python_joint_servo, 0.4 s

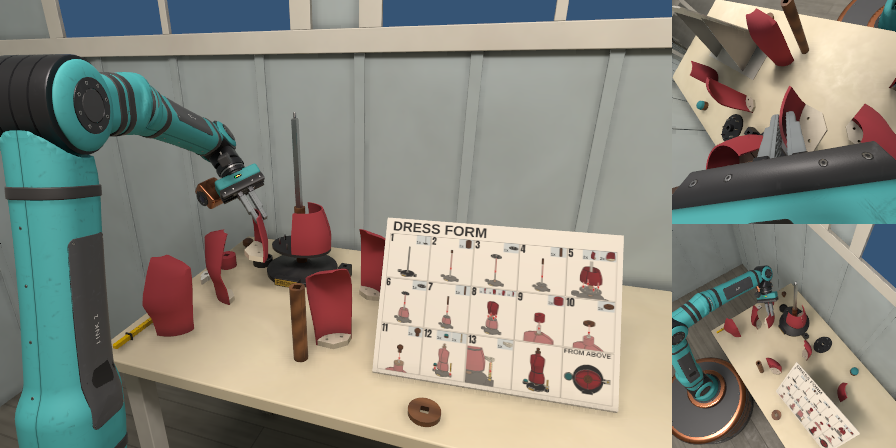R joints 12 7 103 -35 98 -26, 585 -239 210, -52 -47 -71, -40 87 -28, 9. Base. Camera -418 -327 582, 92 -9 -37, -10 -99 -2
arm.servo_j([0.207, 0.129, 1.801, -0.607, 1.702, -0.448])
arm.gripper.move(0.009)
base.move(0.000, 0.000, 0.000)

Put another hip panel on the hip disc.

arm.servo_j([0.147, 0.133, 1.779, -0.752, 1.441, -0.764])
arm.gripper.move(0.000)
